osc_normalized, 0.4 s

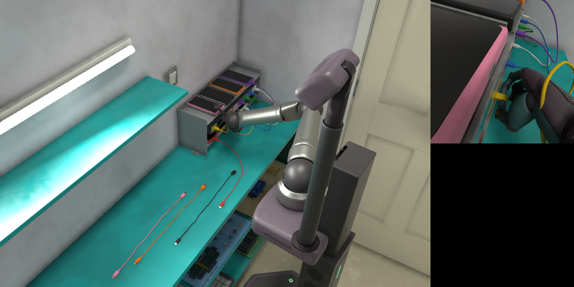R 614 -344 855, 44 2 -90, 5 -100 0, 0, tips 17 37 106, 21 59 108, 6 44 71, -10 40 63, -21 39 57. Base. Camera -343 1022 2165, 46 -61 -64, -79 -61 1

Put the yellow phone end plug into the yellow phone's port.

[-0.017, -0.005, -0.003, 0.002, 0.002, 0.005, 0.82, -0.014, -0.122, 0.055, -0.022, 0.110, 0.043, 0.000, 0.001, 0.015, 0.001, -0.001, 0.018, 0.000, 0.000, 0.016, 0.000, 0.000, 0.000]
